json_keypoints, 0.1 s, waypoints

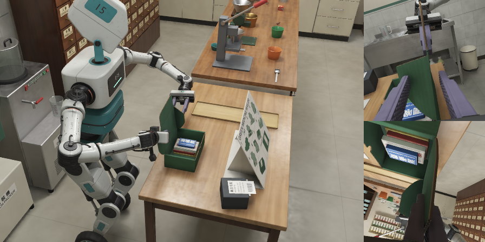R 408 -104 969, 9 88 -47, -99 3 -14, 3. L 426 63 968, 0 -98 -17, -99 2 -13, 52. Base. Camera 776 -1470 2033, -17 80 -58, 98 22 2
{"right": {"points": [397.0, -209.5, 1025.4, 419.1, -104.2, 971.0, 396.8, -103.6, 967.8]}, "left": {"points": [425.0, 181.2, 989.2, 390.0, 63.7, 963.5, 461.1, 62.3, 973.1]}, "base": [0.0, 0.0, 0.000]}

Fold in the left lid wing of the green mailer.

{"right": {"points": [396.7, -207.9, 1025.2, 416.2, -102.2, 970.8, 396.3, -101.9, 968.0]}, "left": {"points": [410.9, 154.3, 986.1, 395.4, 36.3, 963.7, 426.9, 35.7, 967.7]}, "base": [-0.2, -0.1, 0.000]}
